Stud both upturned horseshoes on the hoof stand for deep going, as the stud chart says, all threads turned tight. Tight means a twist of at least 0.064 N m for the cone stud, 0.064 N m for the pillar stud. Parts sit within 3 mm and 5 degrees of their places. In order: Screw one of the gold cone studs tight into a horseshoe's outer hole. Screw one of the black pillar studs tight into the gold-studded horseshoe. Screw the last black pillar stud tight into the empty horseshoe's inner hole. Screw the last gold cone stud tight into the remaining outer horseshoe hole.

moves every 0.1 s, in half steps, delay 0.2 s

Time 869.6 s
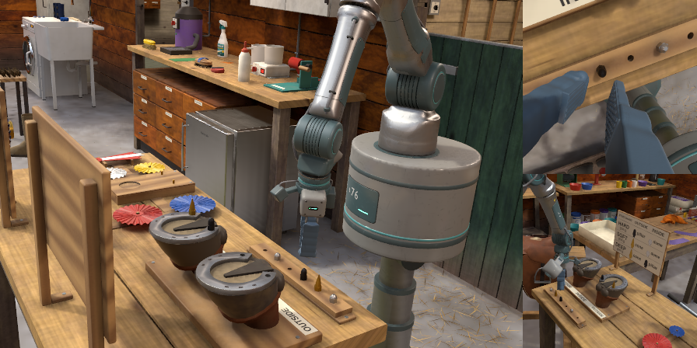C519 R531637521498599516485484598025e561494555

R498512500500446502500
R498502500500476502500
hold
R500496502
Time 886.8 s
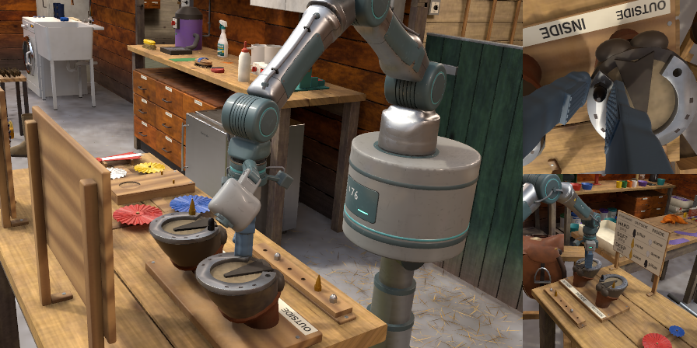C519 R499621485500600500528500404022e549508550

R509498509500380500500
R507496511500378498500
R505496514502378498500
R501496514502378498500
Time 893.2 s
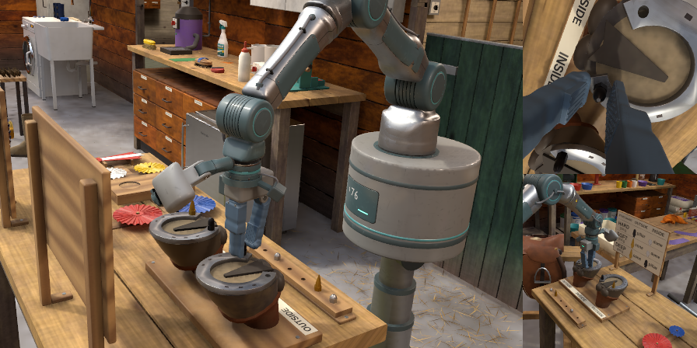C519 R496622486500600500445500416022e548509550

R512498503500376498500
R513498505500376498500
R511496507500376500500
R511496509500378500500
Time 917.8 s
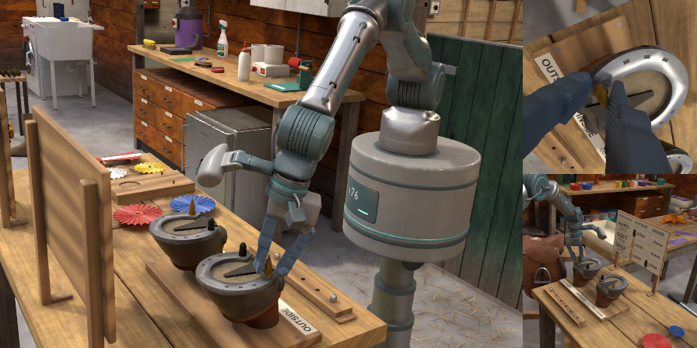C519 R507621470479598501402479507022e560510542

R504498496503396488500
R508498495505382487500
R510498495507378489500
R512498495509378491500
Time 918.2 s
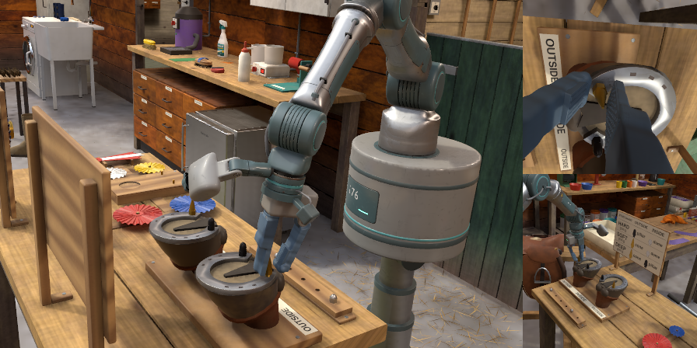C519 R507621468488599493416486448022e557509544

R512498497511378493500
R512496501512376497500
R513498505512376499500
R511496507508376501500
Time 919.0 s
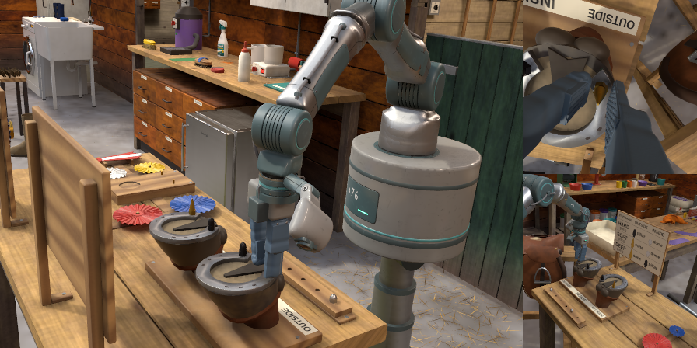C519 R511621468500600500568500426022e556514541

R503498514502378498500
R501496514502378498500
R499498514502378500500
R497496512500378500500
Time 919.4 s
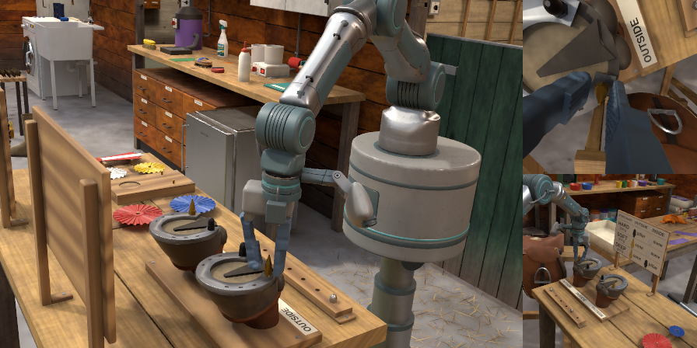C519 R512621470500600500600500505022e556512542

R497496512502376500500
R493496511502376500500
R493498509502378500500
R490498505500378500500
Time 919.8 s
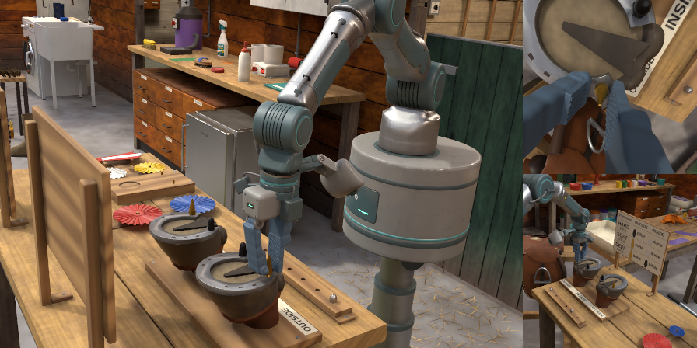C519 R511621472500600500560500580022e555511543

R490498503500380500500
R492496501500400500500
R496496498502426500487
R500496498500458500500
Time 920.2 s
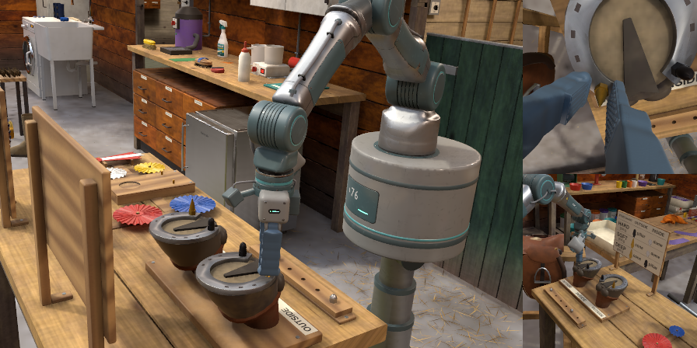C519 R509621472500600500478500598022e554512543

R504498498
hold
hold
R502496502500500502497
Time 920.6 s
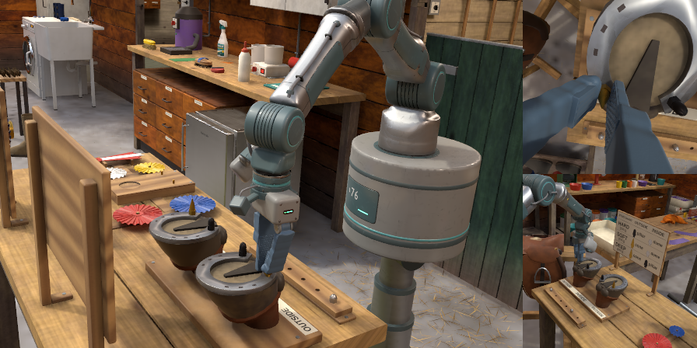C519 R509621471500600500454500589012e554513543

R502496502500500500497
R502496502498500500497
R502496502498502500497
hold
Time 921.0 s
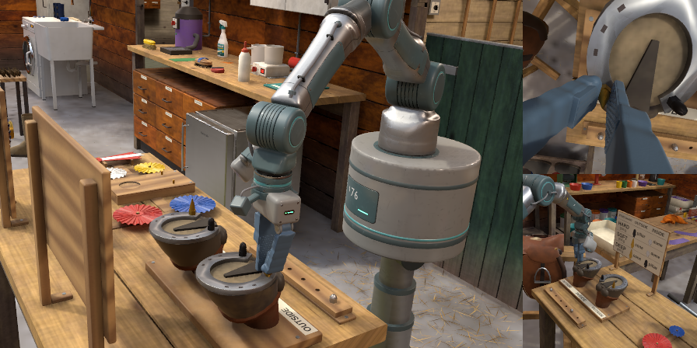C519 R509621471500600501454499589012e554513543

hold
R504496504498524500500
R504496504498552500500
R506496503498584500500
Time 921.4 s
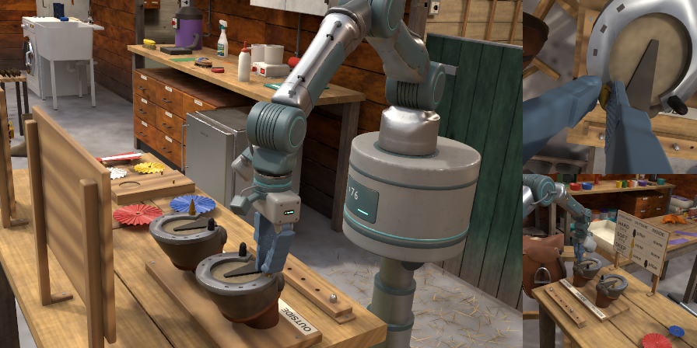C519 R509621471500600501455499589011e555513543

R508496503498608500500
R510496501498620500500
R510496499498622500500
R508496497498620500500
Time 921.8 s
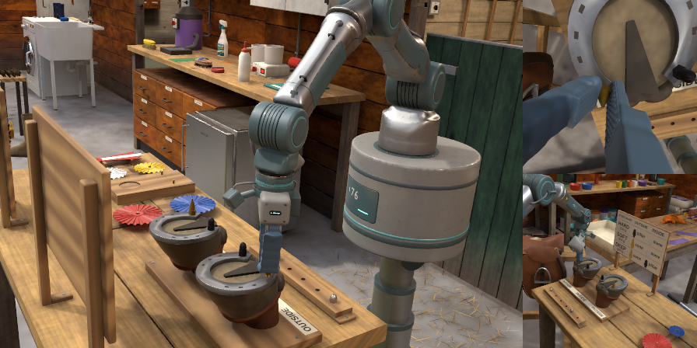C519 R510621472499600501518500598012e555512543

R508496495496622500500
R505496493496622500500
R503496494496622500500
R501496494496622500500
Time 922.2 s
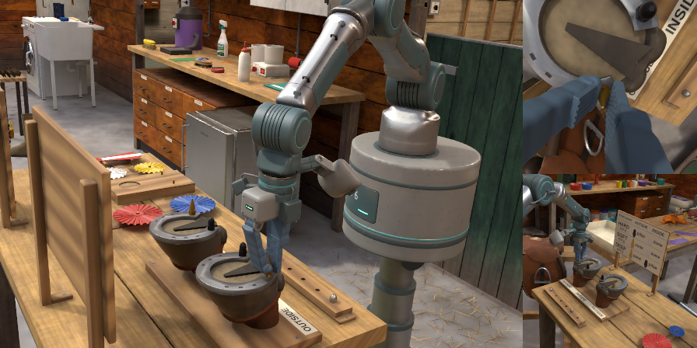C519 R511621471500600501587500549012e556513542

R501496494496622502500
R499496494498622502500
R497496494498622502500
R495496494498622502504
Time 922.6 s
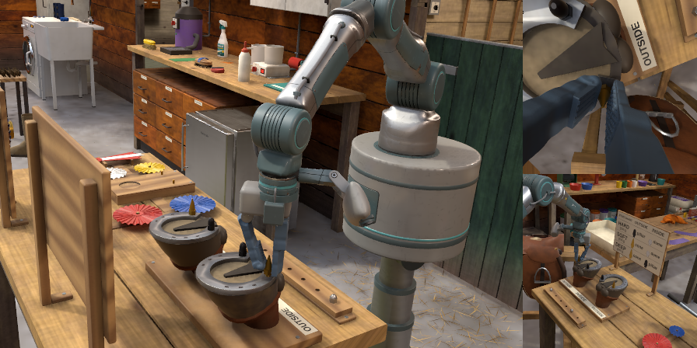C519 R511621470500600501594500465012e555514542

R494496497498622502500
R494496499498622502500
R492496501498622504500
R492496503500622504500
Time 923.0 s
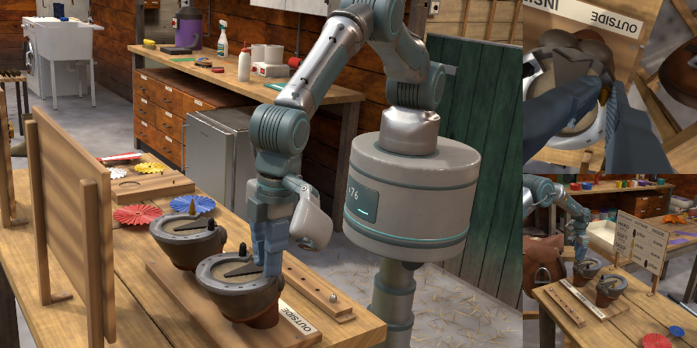C519 R510621468501600500533500405012e555515541

R492496505500620502500
R494496505500622502500
R495496507500622502500
R497496508500622502500
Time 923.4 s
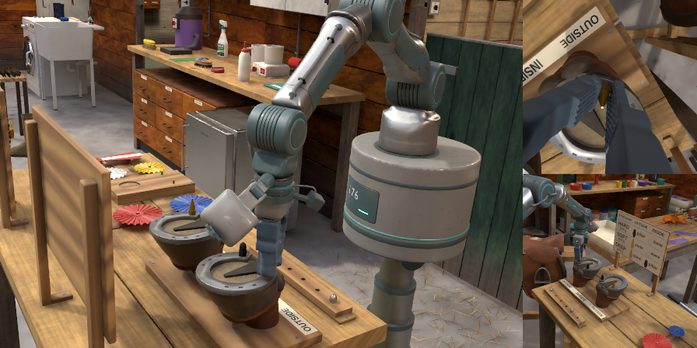C519 R509621468500600499449500414012e554515542

R497496508500618500500
R499496508500598500500
R501496508500572500511
R499496506500538500500
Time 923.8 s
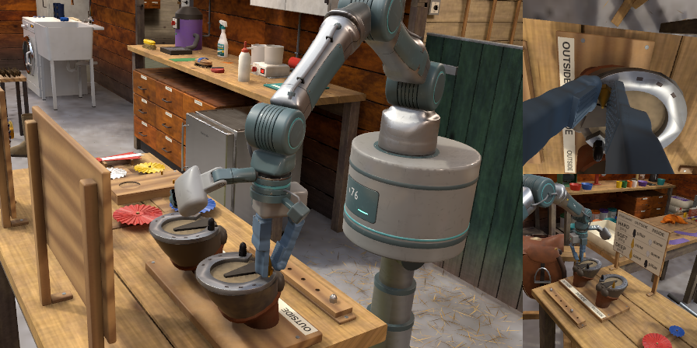C519 R508621469500600499402500482011e554515542

R496496504
hold
R500498504502500500500
hold
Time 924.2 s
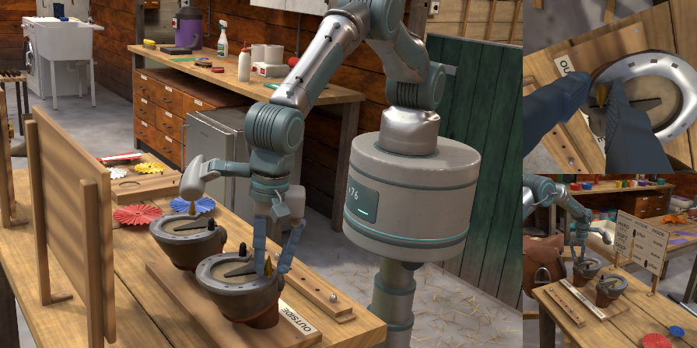C519 R507621470500600499400500506022e554515542

R502496504500500500500
hold
R500496504
hold
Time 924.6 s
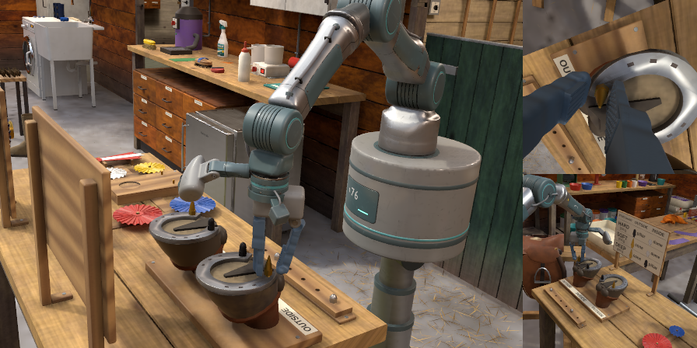C519 R507621470500600500400500506022e554515542

hold
hold
R500498502500476500500
R500498498500448500500
R502498496500414498500
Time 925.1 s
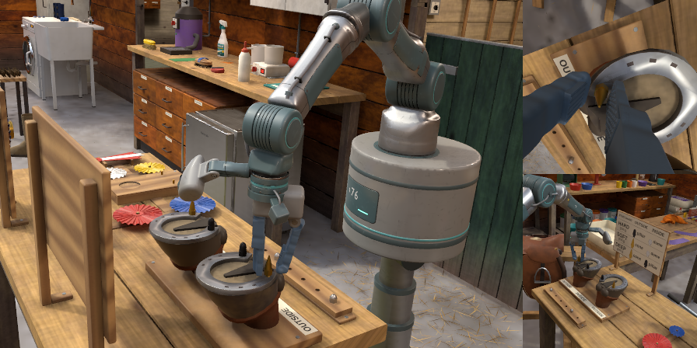C519 R507621470500600500400500505022e554515542

R505496493500392498500
R507496493500380500500
R510496495500376500500
R510496497500376500500
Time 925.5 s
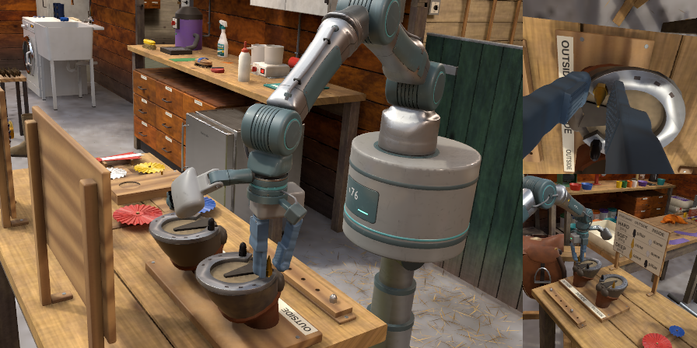C519 R507621468500600500417500444022e554516541

R510496499500378498500
R512496503500378498500
R513496505500376498500
R513496507498376498500
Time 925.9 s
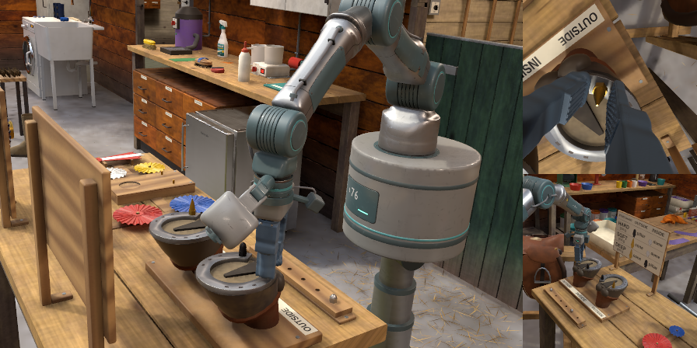C519 R509621467500600501491501400022e555516541

R511496507500378498500
R509498511500378498500
R507498511500378500500
R503496514500378500500
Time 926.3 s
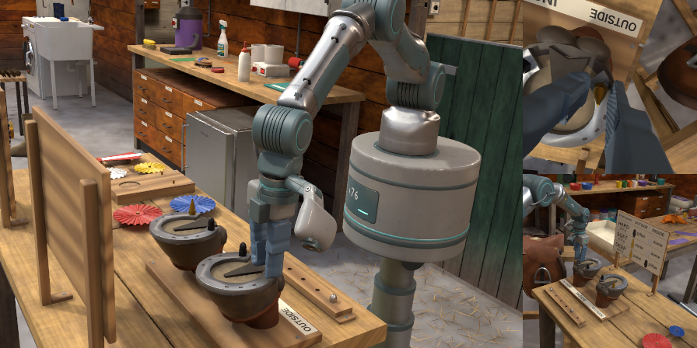C519 R512621468500600500571500430022e556514541

R503494514502376500500
R501496514502376498500
R499498514502378498500
R495498513500378498500
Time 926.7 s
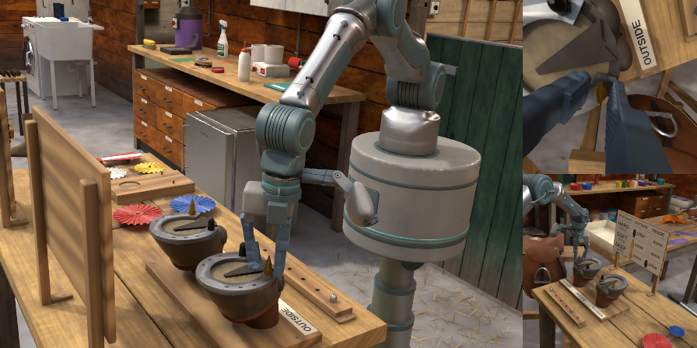C519 R512621470499600500599501511022e556512542

R495496511500378500500
R493496509500376500500
R493498507502376500500
R490498505502378500500
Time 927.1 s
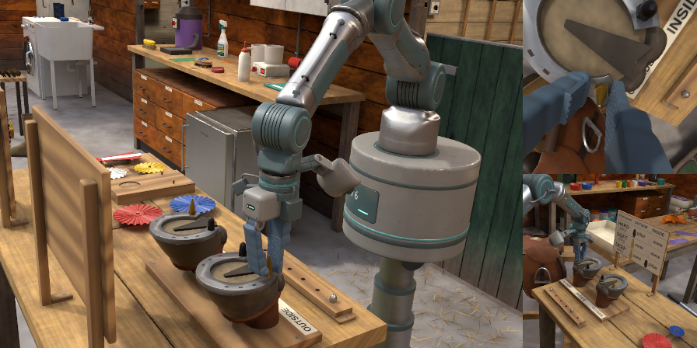C519 R511621472500600499556500583022e555511543

R490498503500382500500
R494496501500402500500
R498496500500428502487
R502496498500462502500
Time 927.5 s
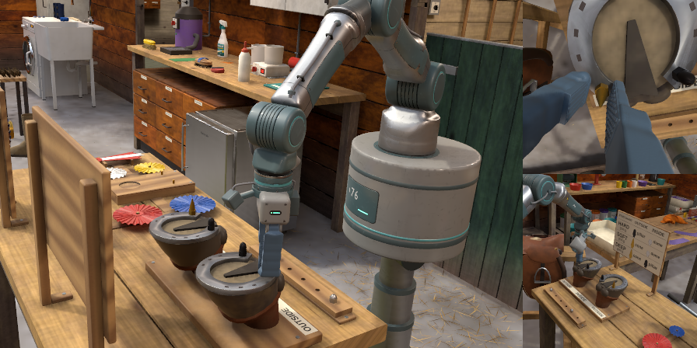C519 R509621472501600500473500596022e554513543

R502496498
hold
R500496502498500500496
hold
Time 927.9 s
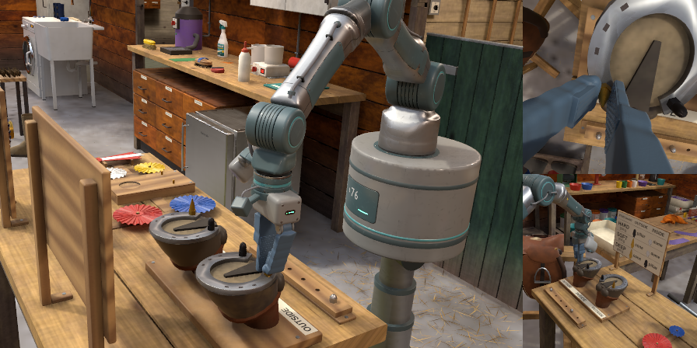C519 R509621471500600501451500587012e554513543

hold
hold
hold
R502496502498524500500
R504496502498554500500
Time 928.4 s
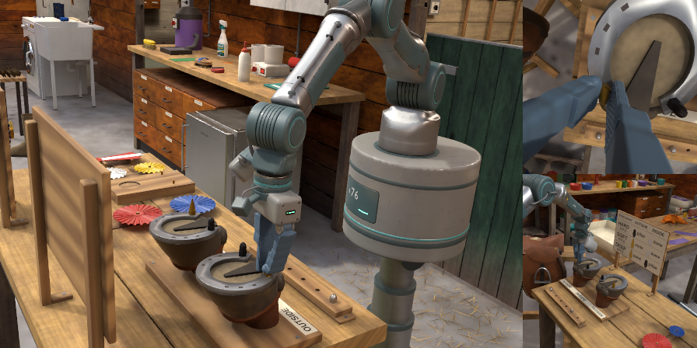C519 R509621471500600500451500587011e554513543

R506496501498586500500
R506496501498608500500
R508496501498620500500
R508496499498622500500
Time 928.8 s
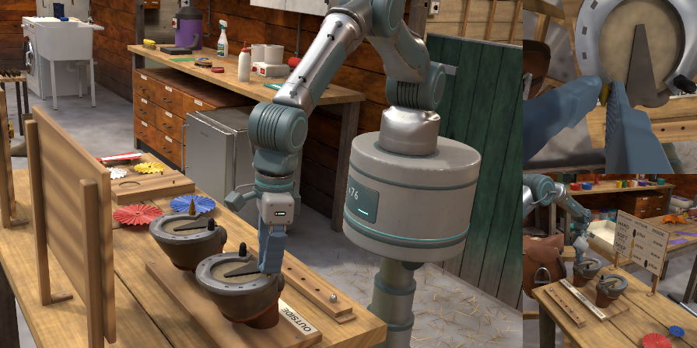C519 R510621472500600500503500600011e555513543

R506496497498624500500
R506496497498622500500
R506496495496622502500
R504496496496622502500
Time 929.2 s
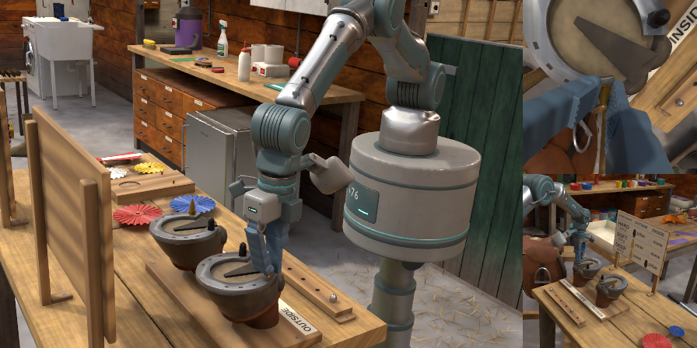C519 R511621471500600501579499561011e555513542

R502496496498622502500
R500496496498622500500
R500496496498622502500
R498498496498622502500
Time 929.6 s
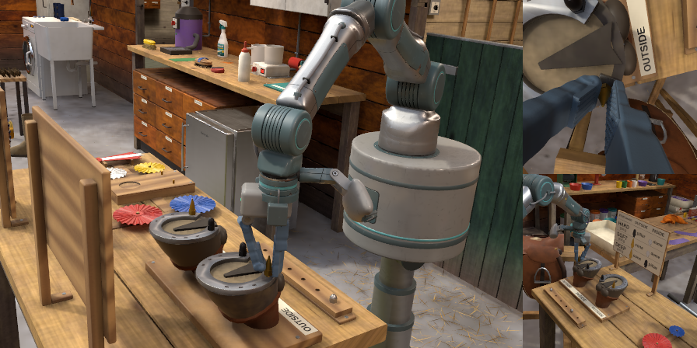C519 R511622470501600501598499479012e555514542

R496498496498622502500
R496498498498622502500
R494498499498622504500
R494498501500622504500
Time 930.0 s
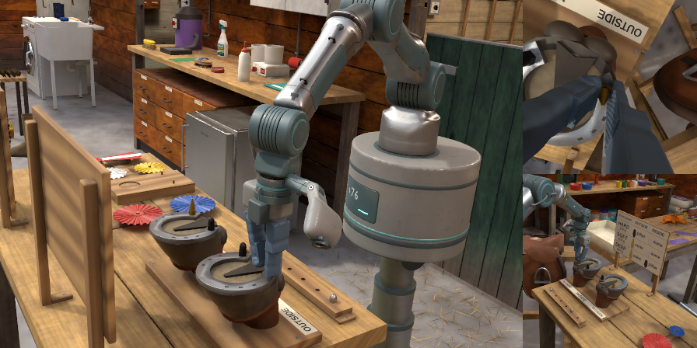C519 R510622468501600500546499411012e555515541

R494498503500622502500
R494498505500620502500
R494498505500620502500
R497498506500622502500
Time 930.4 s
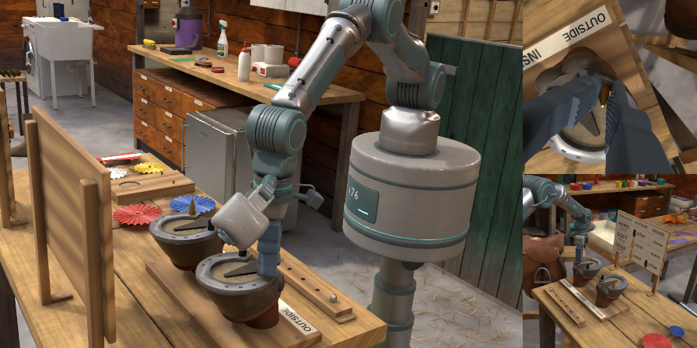C519 R509622468501600499462500408012e554515541

R497498506500622502500
R499496508502618500500
R501498506502598500500
R501496506500572500511
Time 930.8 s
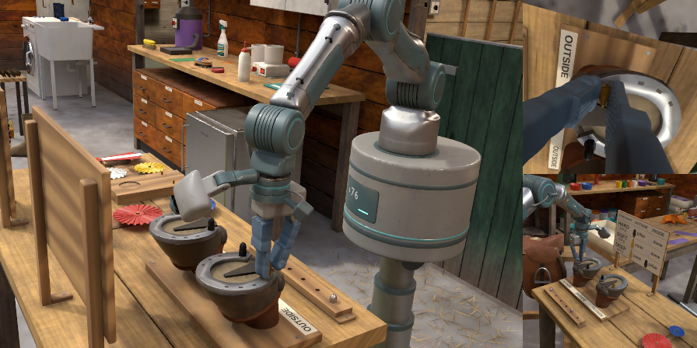C519 R508622469500600499405500469012e554515542

R498496504500538500500
R498498502500514500500
R498498504
hold
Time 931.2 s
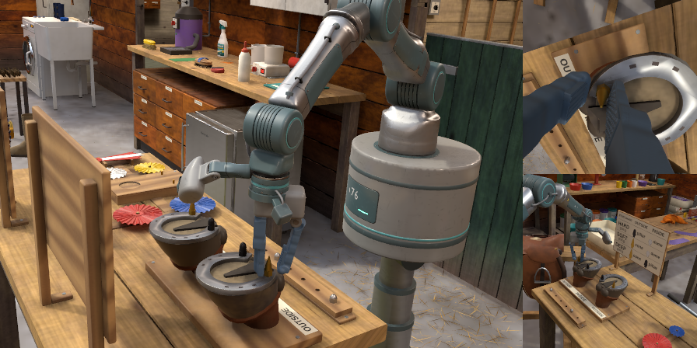C519 R507622469500600500400500503023e554515542

hold
hold
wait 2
R500498502500478500500
R500498500500450500500
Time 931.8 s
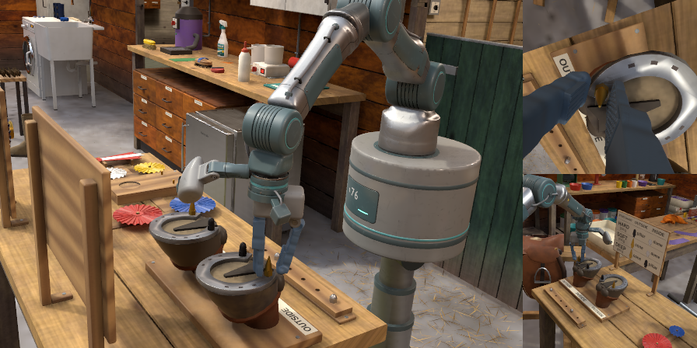C519 R507622470500600500400500503023e554515542

R502498496502420500500
R503496494500400500500
R507496493500388498500
R508496495500384498500
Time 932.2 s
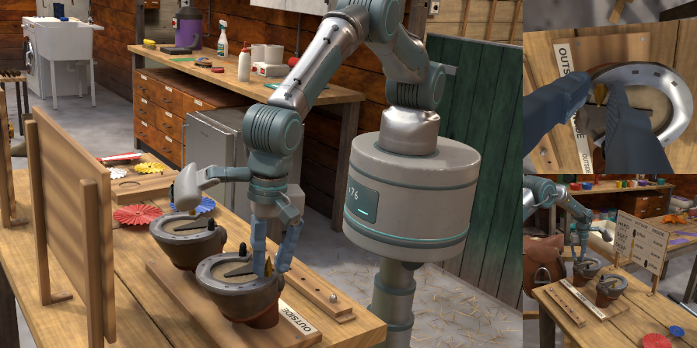C519 R507622469500600501407500462023e554516541

R510496497500384500500
R512496499498386500500
R512496501500386498500
R510496503500386498500
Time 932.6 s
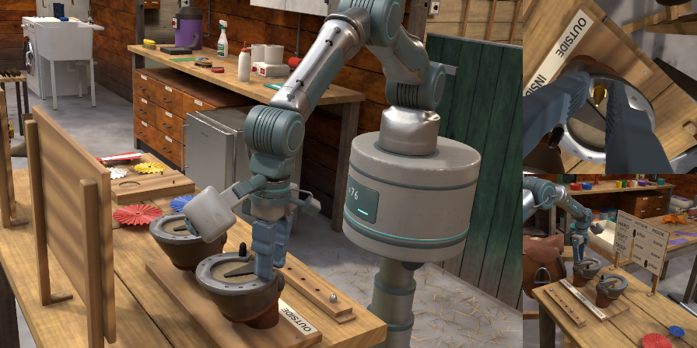C519 R509622467500600500465500406023e555516541

R511498505500386498500
R511496507500386498500
R511496509500386500500
R509496511500386500500
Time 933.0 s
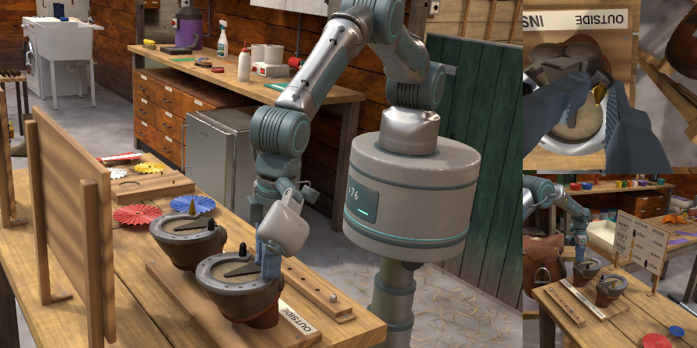C519 R511622467500600500544500410023e555515541

R507498513500386498500
R503498514500386498500
R501496514500386498500
R501496514502384500500
